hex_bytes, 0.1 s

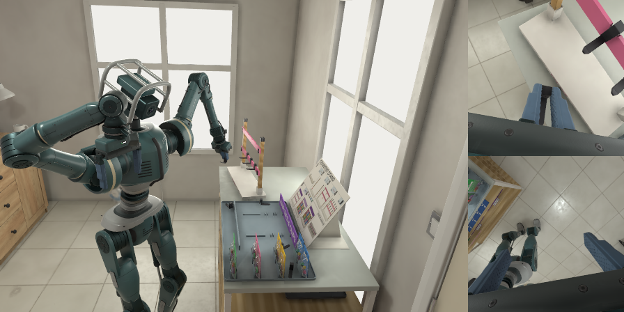R -304 424 844, 0 100 -1, -52 0 -85, 110. L -25 765 1811, 25 90 36, 83 0 -56, 15. Base. Camera 933, 1 38 92, 100 -3 0

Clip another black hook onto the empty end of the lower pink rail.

8008008008008008000008927EB80E78782F8B9FFF800800800
